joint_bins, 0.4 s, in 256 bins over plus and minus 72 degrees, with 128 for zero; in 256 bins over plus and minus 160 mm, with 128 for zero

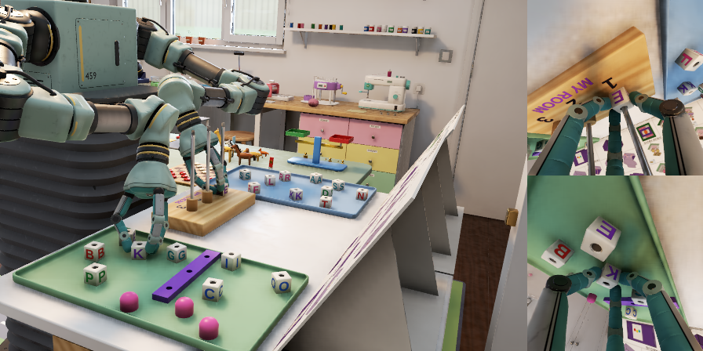R joints 72 45 -93 118 98 -132 93, 464 -311 29, 24 -44 -86, 87 48 0, 22, tips 0 -31 148, 11 7 149, -11 7 148. L joints 68 13 -91 123 88 -132 61, 436 -11 55, 51 0 -86, 1 100 1, 20, tips 0 31 148, 10 -7 148, -10 -6 148. Torso joints 345. Base. Camera 960 -946 395, -38 88 -28, 91 41 5

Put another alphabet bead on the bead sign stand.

128 128 128 128 128 128 128 12 128 128 128 128 128 128 129 127 128 128 128 128 128 128 128 128 46 128 139 130 133 122 130 123 122 130 128 128 128 128
